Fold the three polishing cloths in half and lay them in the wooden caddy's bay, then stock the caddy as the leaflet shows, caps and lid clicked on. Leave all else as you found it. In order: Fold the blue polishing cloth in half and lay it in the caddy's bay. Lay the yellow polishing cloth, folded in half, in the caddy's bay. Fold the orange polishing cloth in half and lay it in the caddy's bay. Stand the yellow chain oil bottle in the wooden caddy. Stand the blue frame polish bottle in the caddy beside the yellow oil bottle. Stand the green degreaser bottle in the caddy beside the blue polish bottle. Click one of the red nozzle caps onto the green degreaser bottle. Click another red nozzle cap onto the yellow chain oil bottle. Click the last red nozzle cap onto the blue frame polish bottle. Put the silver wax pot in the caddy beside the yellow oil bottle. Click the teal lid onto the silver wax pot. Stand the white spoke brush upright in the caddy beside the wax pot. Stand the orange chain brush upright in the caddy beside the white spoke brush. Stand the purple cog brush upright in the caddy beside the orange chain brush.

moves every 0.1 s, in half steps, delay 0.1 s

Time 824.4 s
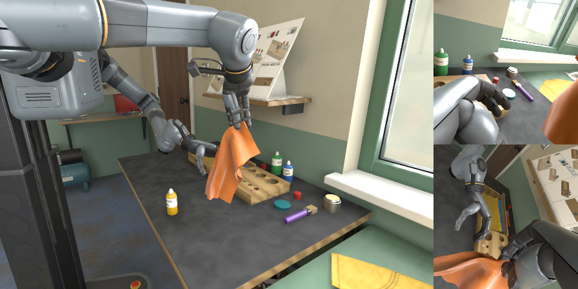C517 R511530390518598501496500600000t516553617i525563624m506565624r486560621e434484316 L495574425523562424404500471057t517490624i527417624m506417625r484416621e416531529

R495498503500470502500 L506500501500508500500
R495498503500470500500 L506500499500508500500
R495500503500470500500 L506500499500508500500
R495498503500470500500 L504500499500508500500
R495498503498470500500 L506502501500508500500
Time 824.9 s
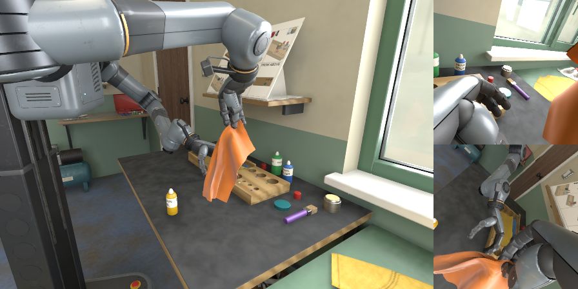C517 R509530392517598506467500595000t516553617i525562624m506565624r486560621e439489319 L497575425517562423402500479057t517490624i527417624m506417625r484416621e418529530

R493500505498470500500e519502514 L506502501500508500500
R495500505500470500500 L506500499500508500500
R495498503500472500500 L506500499500508500500
R493498503500470502500 L507500497500508500500
R495498503500470502500 L507500497500508500500
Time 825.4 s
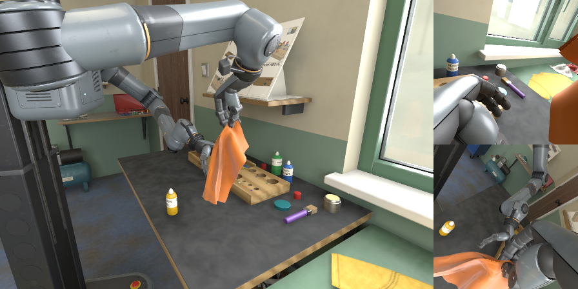C517 R508529393515598510442500581000t516553617i525562624m506565624r486560621e445491323 L498575425511561422401500486057t517490624i527417624m506417625r484416621e420526530

R495500505500470500500 L505500497500508500500
R495498505500470500500 L507502497500508500500
R495498503498470500500 L507500495500508500500
R495498503498470500500 L507500495500508500500
R495500503500470500500 L507500495500508500500
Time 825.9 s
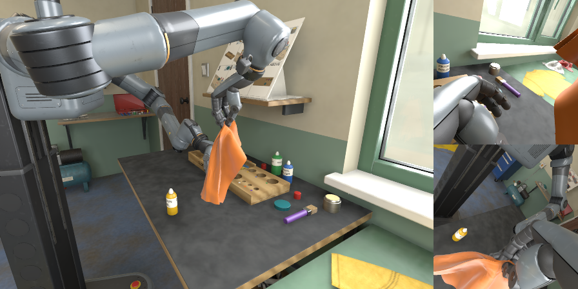C517 R506529394511598514421500561000t515553617i525562624m506565624r486560621e450493328 L500576423504561421400500494057t517490624i527417624m506417625r484416621e423524529

R495500505500470500500 L507500495500508500500
R495498505500470500500e515488515 L507500495500508500500
R495498505500470500500e516476513 L507502495500508500500
R495498503498470500500e517476516 L507500495500508500500
R493498503498470500500e514478513 L507500497500506500500
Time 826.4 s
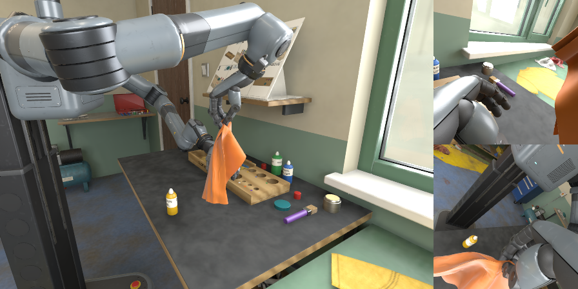C517 R505529395507598517407500536000t515553617i525562624m506565624r486560621e455491333 L502576422498561421400500502057t517490624i527417624m506417625r484416621e426522528

R495498503500470500500i498478491e512480513 L507500495500506500500
R495498503500472500500e513482515 L505500495500508500500
R497500504500484500500m500490496 L503500496
Rt506521487r500499500
hold
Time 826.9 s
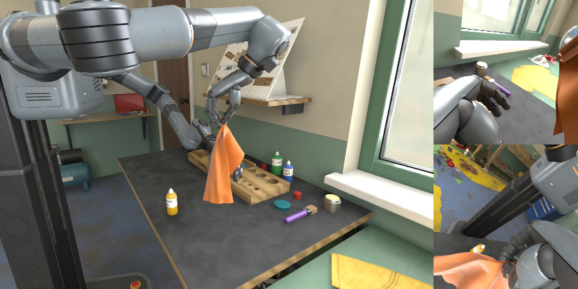C517 R504528396503598518401500512000t515553617i525561624m506565624r486560621e458487336 L503576421493561421400500508057t517490624i527417624m506417625r484416621e428520526

hold
hold
hold
hold
R498498500500498500500
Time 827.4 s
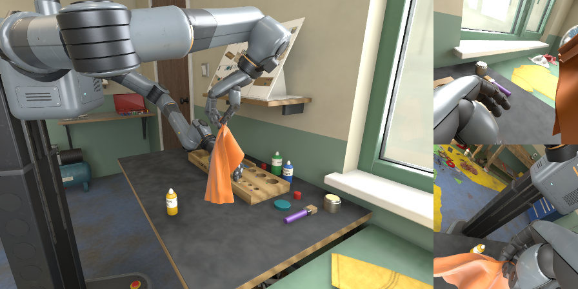C517 R504528396503598518401500512000t515553617i525561624m506565624r486559621e458487337 L503576421493561421400500508057t517490624i527417624m506417625r484416621e428520526

hold
R500500500
hold
hold
hold
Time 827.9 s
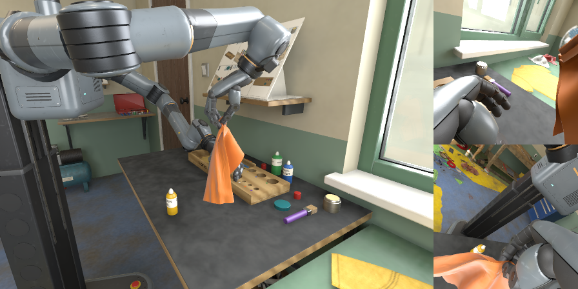C517 R503528396502598518401500511000t515553617i525561624m506565624r486559621e458487337 L503576421493561421400500508057t517490624i527417624m506417625r484416621e428520526

hold
hold
hold
hold
hold
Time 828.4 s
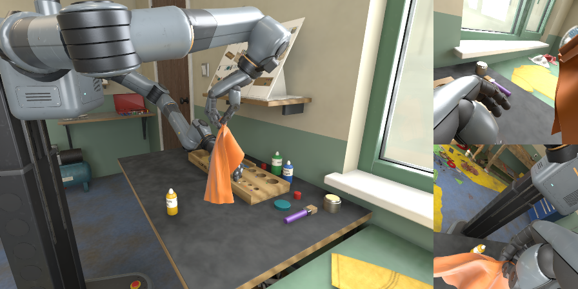C517 R503528396502598518401500511000t515553617i525561624m506565624r486559621e458487337 L503576421493561421400500508057t517490624i527417624m506417625r484416621e428520526

hold
hold
hold
hold
hold
